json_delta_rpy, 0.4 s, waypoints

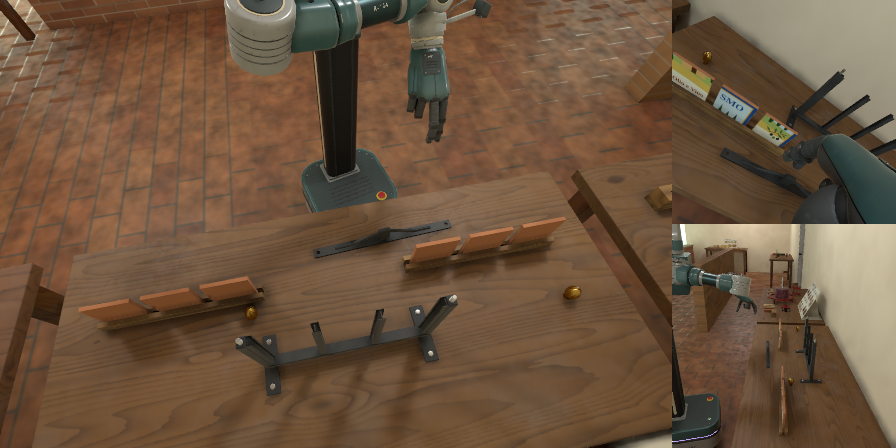R 425 -2 250, -4 2 -100, 95 -30 -4, 96, tips 15 -12 123, 23 106 124, 6 106 125, -10 40 66, -21 39 60. Base. Camera 874 -389 775, -47 17 -87, 39 92 -3

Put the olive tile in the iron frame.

{"arm": {"position": {"x": -4.5, "y": 0.8, "z": -4.5}, "rotation": {"roll": -1.4, "pitch": -1.8, "yaw": 0.1}, "thumb": {"thumb_x": -0.1, "thumb_y": 0.3, "thumb_z": 0.1}, "index": {"index_x": -0.1, "index_y": 0.1, "index_z": 0.0}, "middle": {"middle_x": 0.1, "middle_y": 0.0, "middle_z": 0.0}, "ring": {"ring_x": -0.1, "ring_y": 0.2, "ring_z": -0.1}, "little": {"little_x": 0.3, "little_y": 0.0, "little_z": 0.0}}}
